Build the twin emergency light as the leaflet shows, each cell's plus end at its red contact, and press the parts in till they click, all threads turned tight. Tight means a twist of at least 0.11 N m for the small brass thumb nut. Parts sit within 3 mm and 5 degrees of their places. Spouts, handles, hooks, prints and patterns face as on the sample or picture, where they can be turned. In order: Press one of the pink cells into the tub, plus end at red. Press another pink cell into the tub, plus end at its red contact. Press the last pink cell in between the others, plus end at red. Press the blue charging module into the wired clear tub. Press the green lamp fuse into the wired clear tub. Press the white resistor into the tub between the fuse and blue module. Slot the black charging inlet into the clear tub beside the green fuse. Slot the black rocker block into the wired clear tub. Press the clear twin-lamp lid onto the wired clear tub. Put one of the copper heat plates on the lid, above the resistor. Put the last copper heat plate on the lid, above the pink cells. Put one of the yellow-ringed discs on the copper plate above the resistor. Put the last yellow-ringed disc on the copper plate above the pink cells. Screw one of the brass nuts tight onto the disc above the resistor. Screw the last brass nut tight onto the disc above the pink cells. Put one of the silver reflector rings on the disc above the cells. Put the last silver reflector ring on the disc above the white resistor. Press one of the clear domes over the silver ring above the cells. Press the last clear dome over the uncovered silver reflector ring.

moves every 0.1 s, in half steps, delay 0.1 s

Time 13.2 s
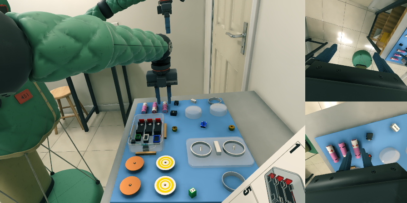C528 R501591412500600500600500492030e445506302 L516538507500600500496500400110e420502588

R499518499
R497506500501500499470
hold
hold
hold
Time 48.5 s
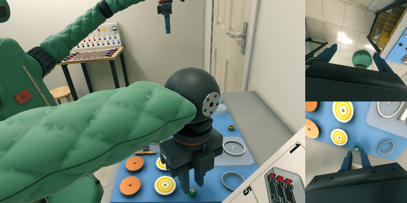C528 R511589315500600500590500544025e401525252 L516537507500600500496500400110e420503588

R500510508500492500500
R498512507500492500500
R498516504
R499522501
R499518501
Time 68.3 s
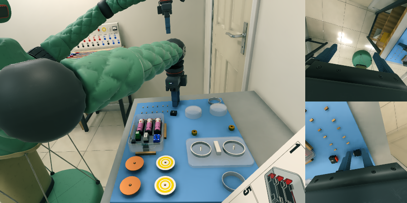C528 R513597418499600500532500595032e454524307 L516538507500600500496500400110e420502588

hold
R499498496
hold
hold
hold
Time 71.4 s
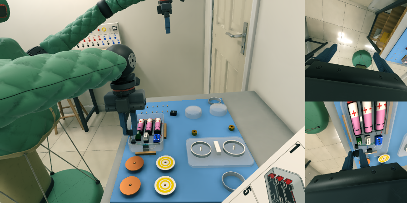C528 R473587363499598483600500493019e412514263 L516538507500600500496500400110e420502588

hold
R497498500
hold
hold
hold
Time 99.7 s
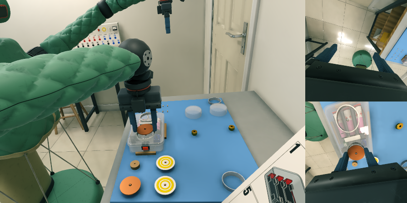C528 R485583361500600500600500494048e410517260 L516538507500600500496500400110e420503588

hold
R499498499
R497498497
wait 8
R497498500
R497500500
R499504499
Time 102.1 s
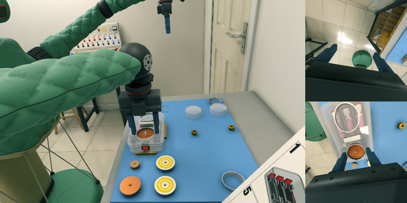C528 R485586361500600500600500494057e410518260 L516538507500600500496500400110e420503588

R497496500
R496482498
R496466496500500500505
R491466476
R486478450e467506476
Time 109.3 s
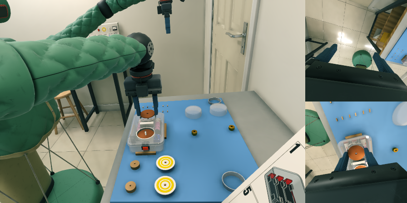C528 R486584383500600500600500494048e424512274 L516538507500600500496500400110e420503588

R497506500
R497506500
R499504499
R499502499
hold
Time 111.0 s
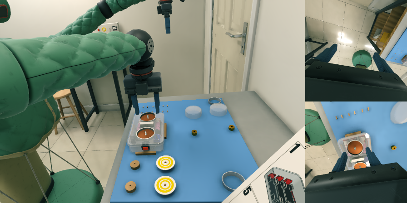C528 R487580379500600500600500494062e420511270 L516538507500600500496500400110e420502588

R527496378e449534449
R530498369e446534449
R527502375e454532458
R527512389e461528465
R521526411
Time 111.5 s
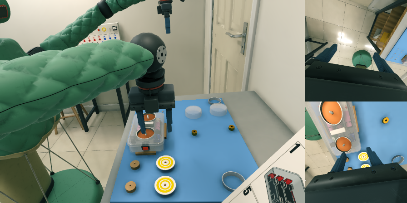C528 R494580352500600501600500494062e408518259 L516537507500600500496500400110e420503588

R511538448
R505538479
R500526494
R499512501
hold
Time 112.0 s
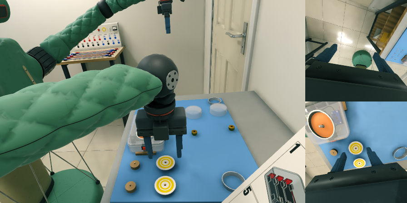C528 R498589338500600500600500494062e403524254 L516538507500600500496500400110e420503588

hold
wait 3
R499496501
R497496503
hold
R499496501
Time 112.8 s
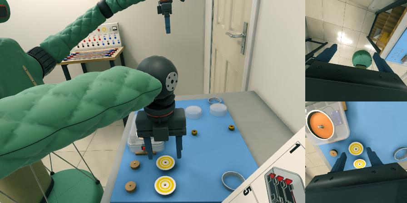C528 R498589339500600500600500494062e403524254 L516538507500600500496500400110e420503588

hold
R499498501
R497510503
R497522503
R497528503
R497526500
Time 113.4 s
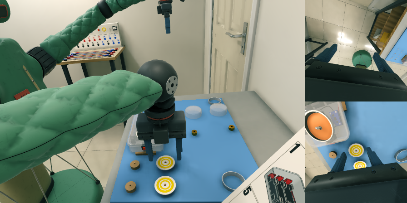C528 R498593339500600500600500494062e404525254 L516538507500600500496500400110e420503588

R497516500
R497506500500500500460
R499500501500498500460
R499498501500500500460
R499496501500500500460
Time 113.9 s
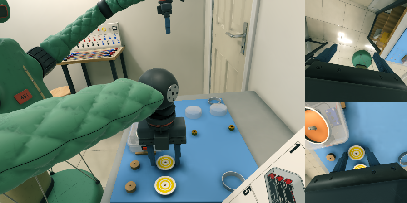C528 R497595339500600500600500494047e404526254 L516537507500600500496500400110e420503588

R497496500500500500490
R497498500500500500490
R497498500500500500490
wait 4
R499478501e507486507
R499456501
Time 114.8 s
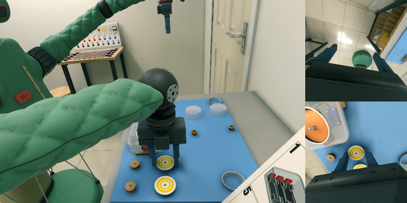C528 R497595339499600500600501494047e404526254 L516538507500600500496500400110e420503588

R494434508
R485434519
R473450545
R461474567
R454494579e530480523
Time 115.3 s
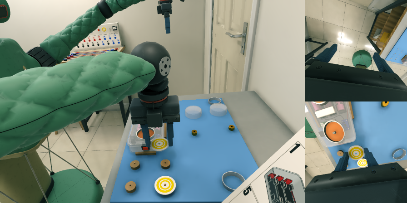C528 R493582347500600500600500494047e405520256 L516537507500600500496500400110e420503588

R454500579
R461500564
R473502542
R485500519
hold
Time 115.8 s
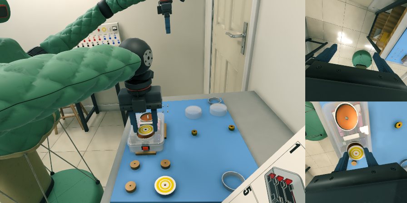C528 R485583361500600500600500494047e409517260 L516538507500600500496500400110e420503588

hold
hold
hold
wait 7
R499502501
R499506501
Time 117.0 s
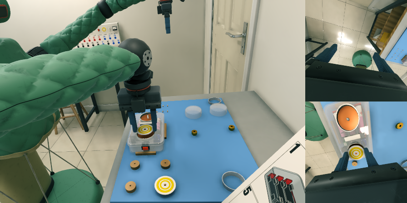C528 R485583361499600500600501494047e409517260 L516538507500600500496500400110e420503588

R499508501
R497506500
R497504500
hold
hold
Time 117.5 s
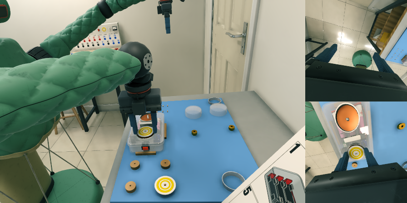C528 R485585361499600500600501494047e410518260 L516538507500600500496500400110e420503588

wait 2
R499498499
hold
R497498497
hold
R497498500
hold
R497498500499500499510
R497496500500500497509
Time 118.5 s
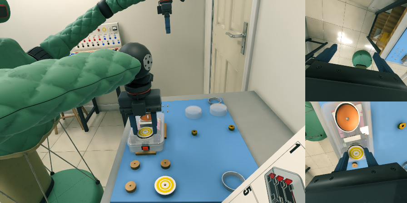C528 R485585361500600500600500494053e410518260 L516538507500600500496500400110e420503588

hold
hold
R500496500
R500482500
R499468496500500500505
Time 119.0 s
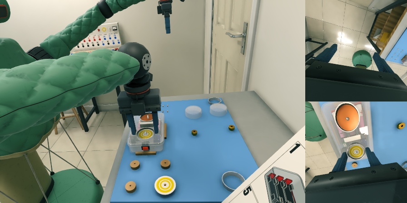C528 R485584361501600500600499494056e409518260 L516538507500600500496500400110e420503588

R505466473e493492498
R513478447e481500488
R525492410
R530506383
R535522368e461540468
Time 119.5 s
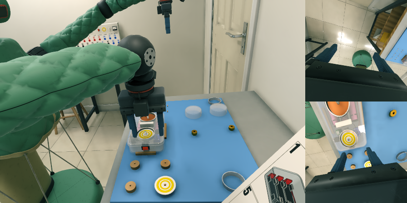C528 R490580345500600500600500494061e401521254 L516538507500600500496500400110e420503588

R535534371e465536472
R527532403e479524484
R517524434
R508514468
R502508490
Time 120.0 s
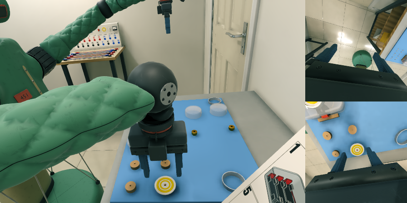C528 R496588322500600501600500494061e393527248 L516538507500600500496500400110e420503588

R499504501
hold
hold
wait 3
R498496504
hold
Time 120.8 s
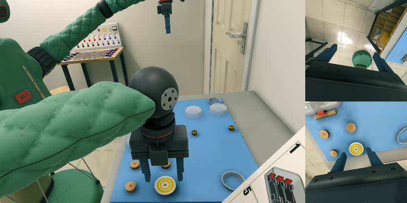C528 R496589322501600500600499494061e393527248 L516537507500600500496500400110e420503588

hold
hold
R499510501
R500522500
R500530500
R500524500
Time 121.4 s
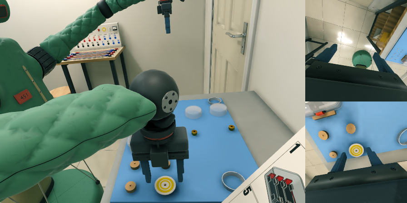C528 R496591323500600500600500494061e394528248 L516537507500600500496500400110e420503588

R499514501500500500500
R496504501500500500460
R496500501500500500460
R499498501500500500460
R499498501500500500460
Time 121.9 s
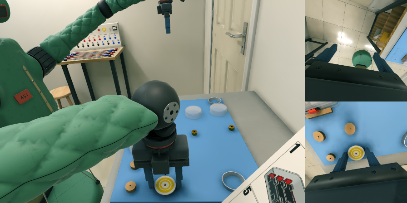C528 R496595322500600500600500494048e394530248 L516537507500600500496500400110e420503588

R499498501500500500490
R499498501500500500490
R499498501500500500490
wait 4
R499478501
R497458506
R495434527e521474516
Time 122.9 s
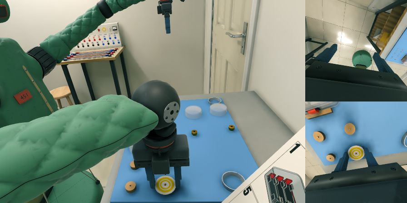C528 R497593322500600500600500494047e394529248 L516538507500600500496500400110e420503588

R489428552e530464523
R483442587e547464532
R480472610e560468540
R480490621e568470546
R478494625e574474552
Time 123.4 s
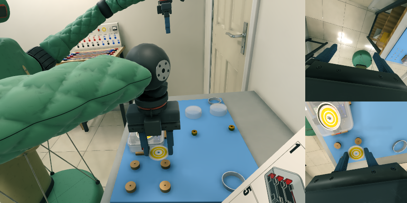C528 R493581341500600500600500494047e403520255 L516537507500600500496500400110e420503588

R477498627e575474556
R477500624e578476562
R477502621e575478561
R480504613e573480566
R483504590e561486555
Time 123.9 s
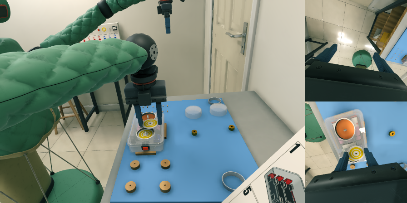C528 R488582369500600500600500494047e416514266 L516538507500600500496500400110e420502588

R489502558e543494539
R494500525
hold
hold
hold
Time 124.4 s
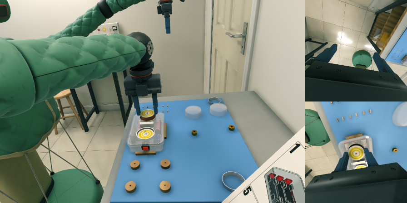C528 R486583383500600500600500494047e424511274 L516538507500600500496500400110e420502588

hold
hold
R497498497
hold
R499498496
hold
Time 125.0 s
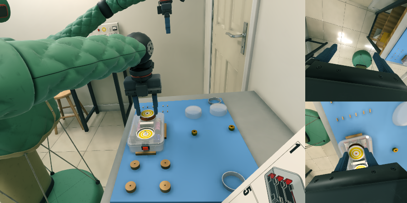C528 R486583383500600500600500494047e424511274 L516538507500600500496500400110e420502588

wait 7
R497498500
R497502500
R497506500
R497506500
R497506500
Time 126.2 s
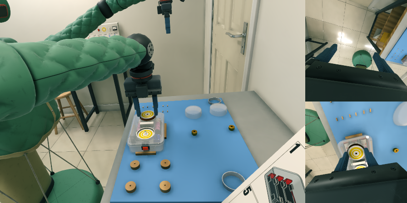C528 R486584383500600500600500494047e424512274 L516538507500600500496500400110e420502588

R497504500
R499502499
R499500499
hold
hold
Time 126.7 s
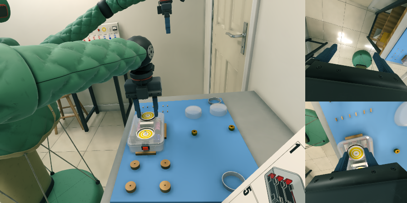C528 R486585383500600500600500494047e425513274 L516538507500600500496500400110e420502588

hold
R499496499500500500510
R499496499500500500509
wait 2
R497490497
R499474499
